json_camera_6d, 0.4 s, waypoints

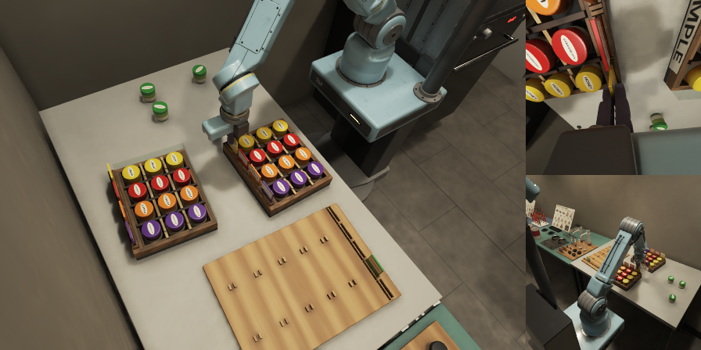R -75 -94 968, -9 55 83, -84 41 -36, 3. Base. Camera 861, 9 -54 -84
{"arm": {"position": [-0.075, -0.094, 0.968], "rotation": [0.538, 0.730, -0.422, -0.838, 0.408, -0.362], "gripper": 0.003}, "base": [0.000, 0.000, 0.000]}

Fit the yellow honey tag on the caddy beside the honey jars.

{"arm": {"position": [-0.077, -0.086, 0.980], "rotation": [0.537, 0.730, -0.422, -0.838, 0.408, -0.362], "gripper": 0.000}, "base": [0.000, 0.000, 0.000]}
